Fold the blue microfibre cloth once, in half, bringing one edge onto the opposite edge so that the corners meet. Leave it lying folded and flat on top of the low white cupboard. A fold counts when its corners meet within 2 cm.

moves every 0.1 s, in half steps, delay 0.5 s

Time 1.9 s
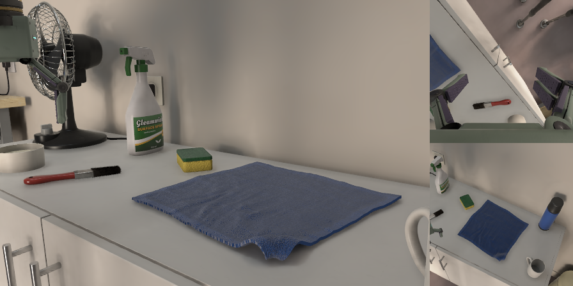C512 R427521387500600500403500477120e344480417

hold
R508502500500504500500
R522508499500510500500
R544516496500518500500
R563522496500526500500
R577526496500534500500
R585530495500538500500
R591532493502540500500
R593532495501540498500
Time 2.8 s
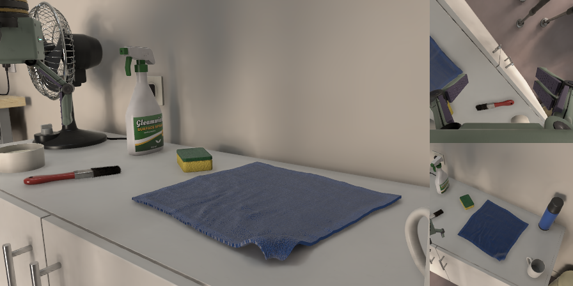C512 R432523387500600500401500483120e349481417

R591532495501538498500
R591532495500538498500
R591530493500540498500
R591532493500540498500
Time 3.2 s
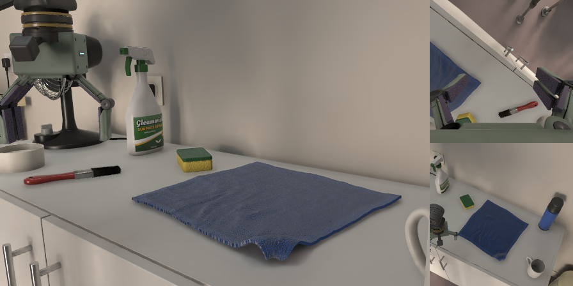C512 R449529386499600500400499509120e366485416

R591530495501538498500
R593532495501540498500
R589530496501538498500
R585530497501538498500
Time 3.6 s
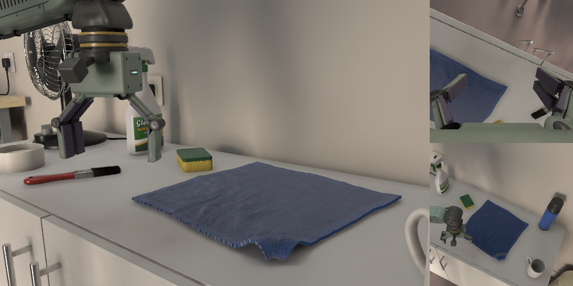C512 R468535385499600499407499536120e383490410

R573524495501532498500
R555518498501524498500
R534510498501514498500
R518506500500508498500
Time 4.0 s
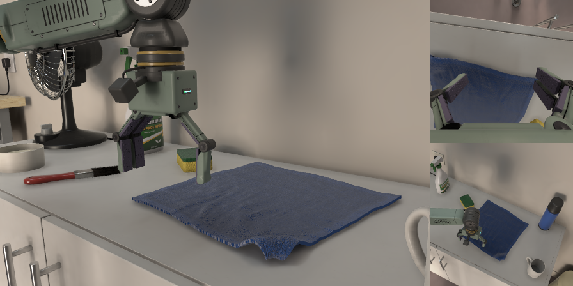C512 R486542383499600500420499560120e399494401

R508502500
hold
hold
R500502500
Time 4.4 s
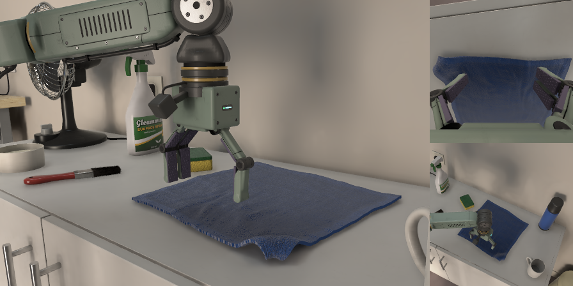C512 R498546383499600500432499574120e409496392

R500510500
R498520500
R498530500502500500500
R500538500
R502536500500500498500
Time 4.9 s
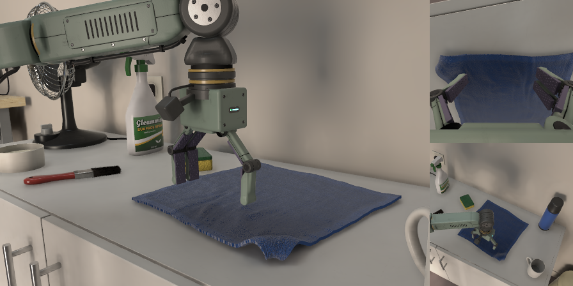C512 R499546383500600500433500575120e410496391

R500528500
hold
R500506500
hold
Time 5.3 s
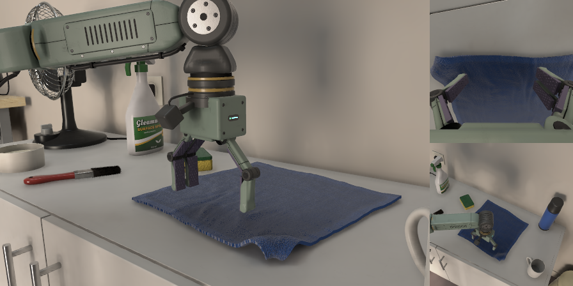C512 R498550383500600501433499575120e409499392

hold
hold
R500504500
R500508500
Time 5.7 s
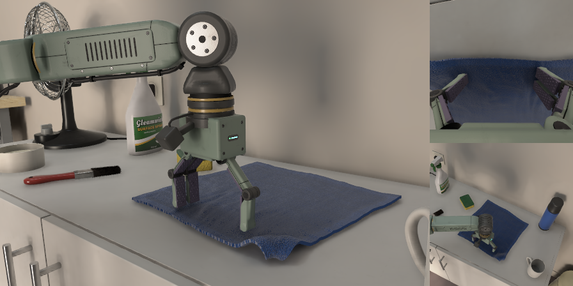C512 R499555383501600500433500575120e409501393

R500512500
R500512500
R500512500
R500512500
R500500500
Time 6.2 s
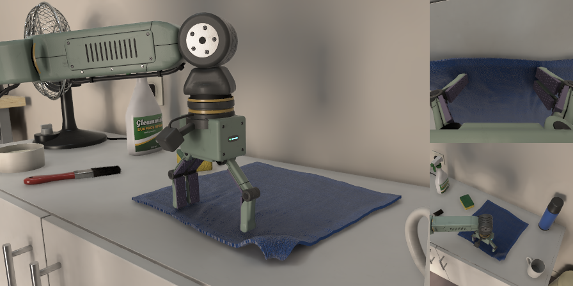C512 R499556383501600500433500575120e409501393

hold
hold
hold
hold
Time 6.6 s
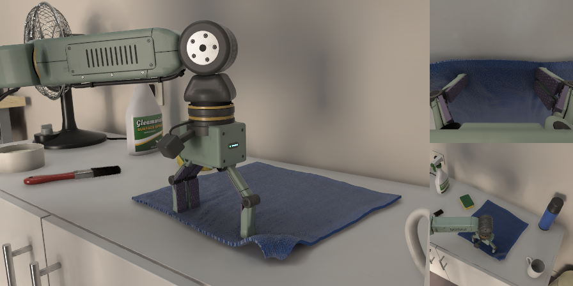C512 R499558383501600500433500575120e409502393

hold
R487502497500502500500
R473502492500504500500
R456502488500508500500
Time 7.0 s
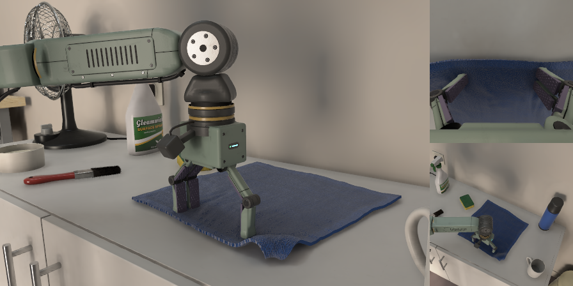C512 R499558383501600500433500575120e409502393

R447502484500510500500
R443502484500512500500
R445502484500510500500
R451502485498508500500
R464502488499508502500
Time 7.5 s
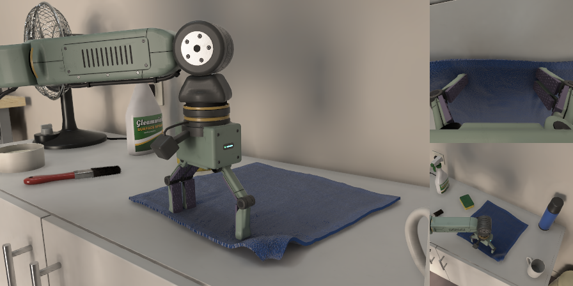C512 R495558382501600501435500576120e405502397

R480502494
R493502497
hold
hold
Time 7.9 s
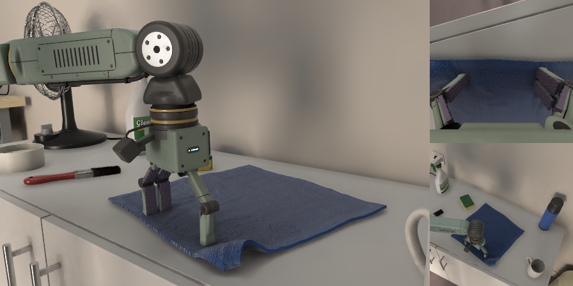C512 R484558378501600501441500581120e396501405

R500488498
R500470500
R499444502500496498500
R492432510500492498460
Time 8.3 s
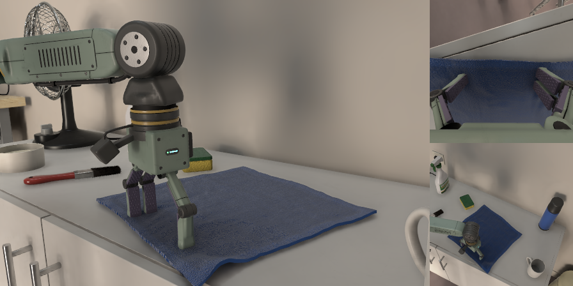C512 R480558377500600501443500582120e394501406

R479446525500482498460
R468472538498474500460
R462488548498468499460
R462490548498466499460
R461490546498466499460
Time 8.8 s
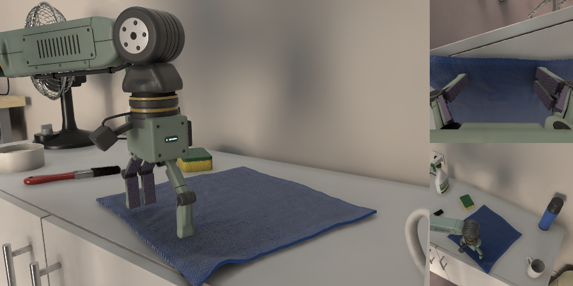C512 R480550378501600501442500581120e393496406

R461492546498466499460
R460492548498466499460
R462492548498466499462
R461492546498466499500
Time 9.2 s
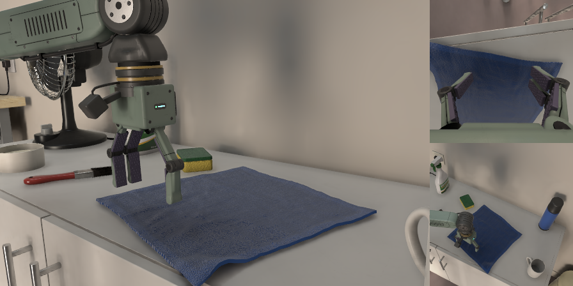C512 R473544386502600500427502569097e384494410

R461492546498466499500
R461490546500468498500
R465492543500470498500
R471494535500476500500
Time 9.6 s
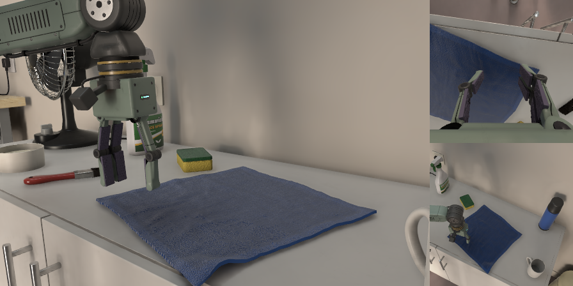C512 R465542395504600499413504549061e374493415

R481496523498484500500
R489498513500490500500
hold
R499500502500498500500
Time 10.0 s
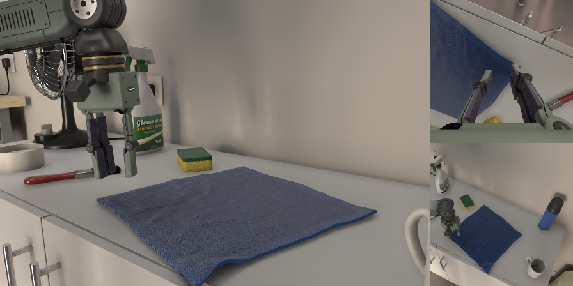C512 R458540405506600499404506527037e364492418

hold
hold
hold
R499512496
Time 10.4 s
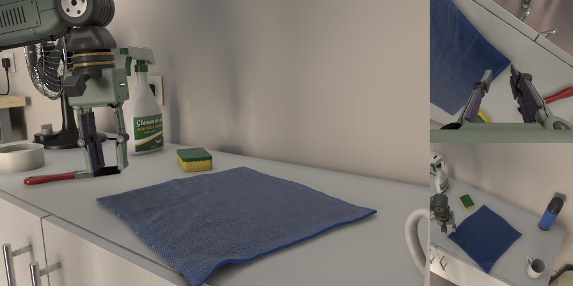C512 R454540409506600499402507517037e361492418

R497528495500496500500
R492546492500494500500
R489552490500494500500e489528507
R489546490500494500500e491530506
R492536492500494500500
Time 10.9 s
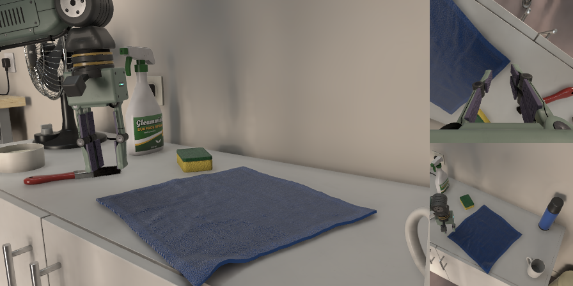C512 R454540409506600499402506516037e361492418

R497520495
hold
R500500500
hold
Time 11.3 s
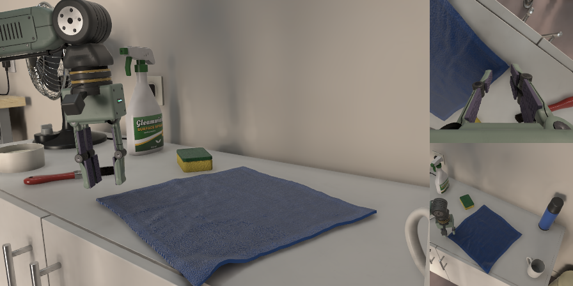C512 R452549407506600499401506513037e359497420

R500500500
R500504500
R500510500
R500512500
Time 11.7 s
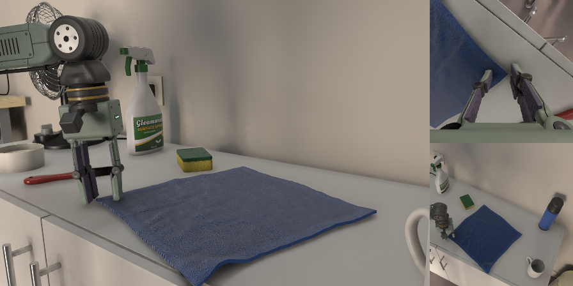C512 R452552407506600499401506511037e358499420

R500512500
R500500500
hold
hold
hold
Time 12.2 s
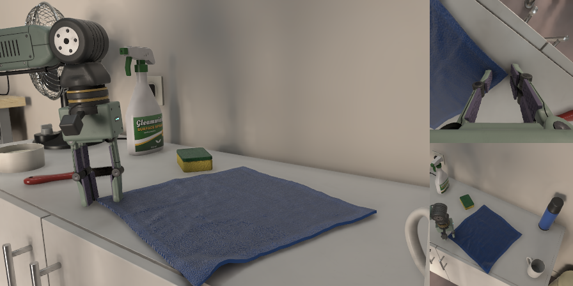C512 R452554407507600499401507511037e358500420

hold
hold
hold
R504500499
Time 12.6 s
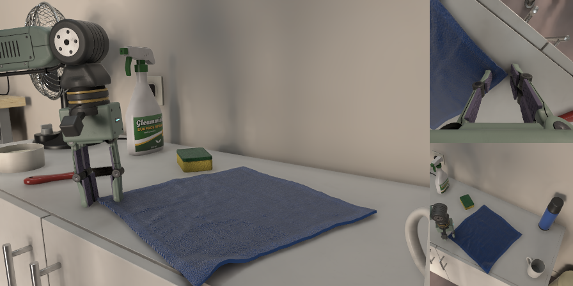C512 R452554407507600499401507511037e358500420

R510500500500500502464
R514500499
R514500499500500500500
R514500499
R512502499
hold
R502500500
R500500500
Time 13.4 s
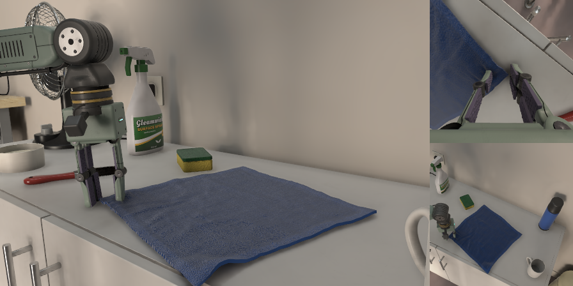C512 R454553406506600499401506511029e361499419

hold
hold
R503490503500494498500
R508478506499488496500
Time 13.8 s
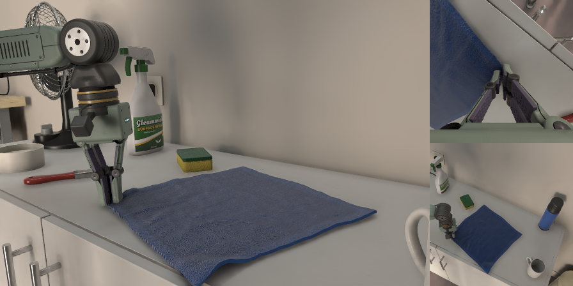C512 R455554406506600499401506511003e362499419

R515462513499478494500
R520450516498472490500
R525442519497468488500
R528442522497466488500
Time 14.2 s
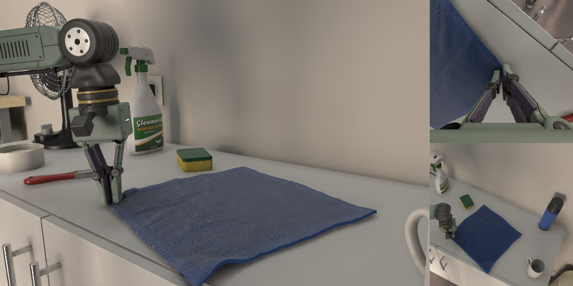C512 R456553406506600499401506509003e362499419

R533444525497464488500
R534448525497466488500
R539450528499464488500
R542454529499464488500
